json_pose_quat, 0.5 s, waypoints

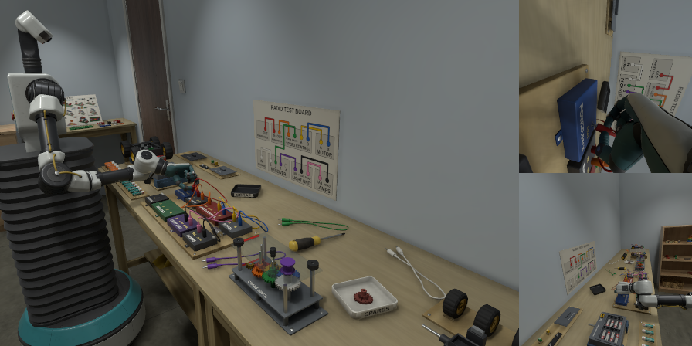R 444 -498 55, 28 -76 -59, 95 30 7, 0, tips 18 35 106, 19 56 108, 7 45 62, -10 43 56, -22 42 51. Base. Camera -67 -1724 533, 53 79 -31, 82 -56 -3
{"arm": {"position": [0.444, -0.498, 0.055], "rotation": [0.386, 0.540, 0.708, -0.242], "gripper": 0.000, "thumb": [0.018, 0.035, 0.106], "index": [0.019, 0.056, 0.108], "middle": [0.007, 0.045, 0.062], "ring": [-0.010, 0.043, 0.056], "little": [-0.022, 0.042, 0.051]}, "base": [0.000, 0.000, 0.000]}

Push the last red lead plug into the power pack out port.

{"arm": {"position": [0.446, -0.501, 0.053], "thumb": [0.019, 0.046, 0.100], "index": [0.021, 0.046, 0.101], "ring": [-0.010, 0.044, 0.056]}}
